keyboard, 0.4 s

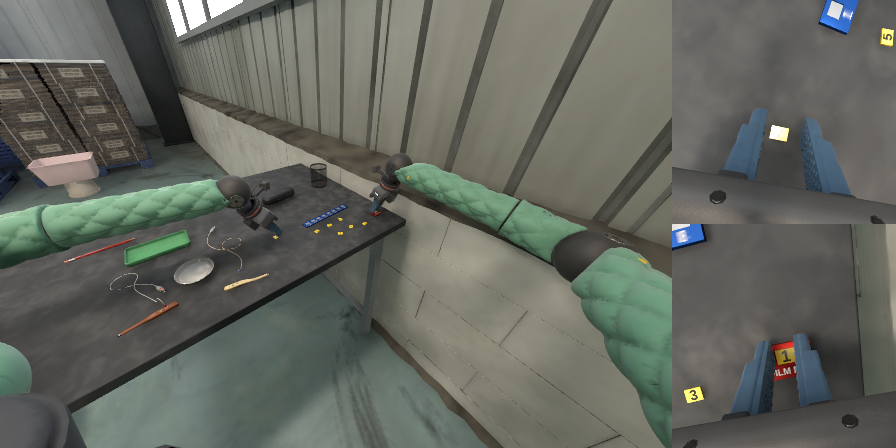R 158 465 774, -25 94 25, 72 0 69, 18. L -207 452 613, 31 87 38, 78 -1 -63, 29. Camera 485, 0 57 82, 100 0 0

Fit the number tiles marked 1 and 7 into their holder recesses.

R> r10 z22
